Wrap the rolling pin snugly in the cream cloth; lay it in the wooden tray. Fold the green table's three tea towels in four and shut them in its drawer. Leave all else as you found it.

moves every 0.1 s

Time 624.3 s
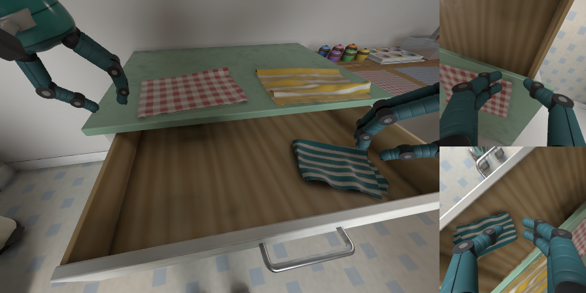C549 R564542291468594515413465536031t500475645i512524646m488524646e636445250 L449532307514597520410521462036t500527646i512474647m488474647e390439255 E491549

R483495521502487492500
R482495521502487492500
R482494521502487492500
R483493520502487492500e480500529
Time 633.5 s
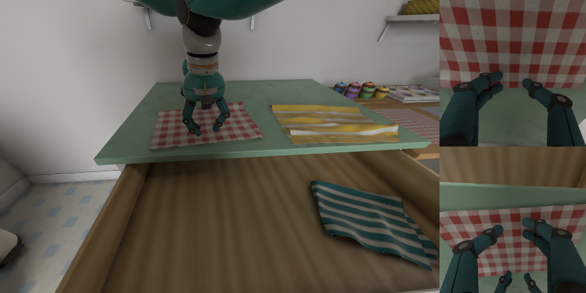C540 R490552333498599512402500482032t500475645i512524646m488524646e536475269 L482552372498599512402500482032t500525646i512476647m488476647e447471304 E517540

R501511500499500502500 L502512501
R500508500 L501509501500500499500
R500506500 L501506500
R500504500 L500504500
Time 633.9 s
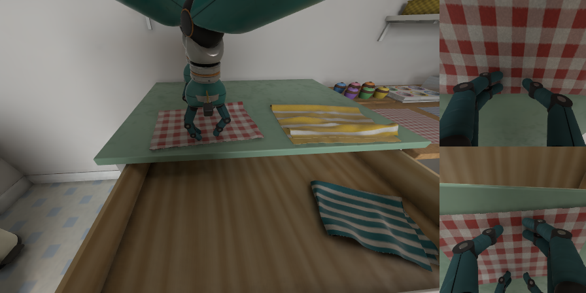C540 R490556333496599511402498482032t500475645i512524646m488524646e535478268 L482556372500599511402502482032t500525646i512476647m488476647e449474304 E517540

R500504500 L499504500
R500504500 L500504500
R500504500 L500504500
hold
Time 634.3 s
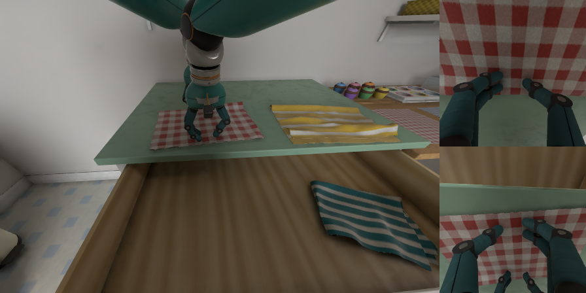C540 R490557333496599511402498482031t500475645i512523646m488524646e534479268 L482557373501599512402503482032t500525646i512476646m488476647e449476303 E517540

R500504500i500501501
L500503500
hold
Lt500500499
L500504500
hold
Ri500501502
Rt500500501
Ri500502502
hold
Rt500504500i500497501m500496500 Lt500497501i500503501m500504500
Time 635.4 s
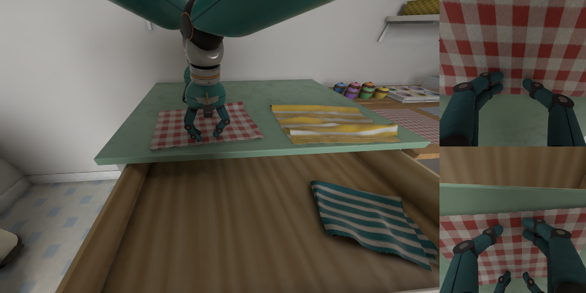C540 R490557333496599511402498482031t500475646i512523647m488524646e534479268 L482557373501599511402503482032t500525645i512477646m488476647e450476304 E517540

Rt500506500i500495500 Li500504501m500505500
Ri500495500m500496500 Lt500496501m500505500
Rt500506500i500499500m500496500 Lt500495500i500505500m500505500
Rt500506499m500496500 Lt500494500i500505500m500505500
